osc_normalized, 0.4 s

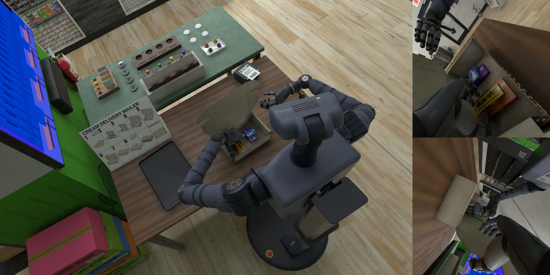R 517 -197 964, 73 63 -26, -65 76 1, 62, tips 15 8 124, 21 85 125, 4 85 125, -12 86 121, -27 88 109. L 466 39 816, 21 1 -98, -3 100 0, 25, tips 17 -19 107, 17 -74 108, 7 -43 70, -10 -42 60, -22 -40 55. Base. Camera -156 301 2111, 50 -9 -86, -49 -85 -19

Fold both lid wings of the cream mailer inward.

[0.000, 0.000, 0.000, 0.000, 0.000, 0.000, -0.30, 0.000, 0.000, 0.000, 0.000, 0.000, 0.000, 0.000, 0.000, 0.000, 0.000, 0.000, 0.000, 0.000, 0.000, 0.000, -0.013, -0.002, 0.142, 0.000, 0.000, 0.000, 0.45, 0.000, 0.000, 0.000, 0.000, 0.000, 0.000, 0.000, 0.001, 0.007, 0.001, 0.001, 0.013, 0.004, 0.001, 0.012, 0.000, 0.000, 0.000]
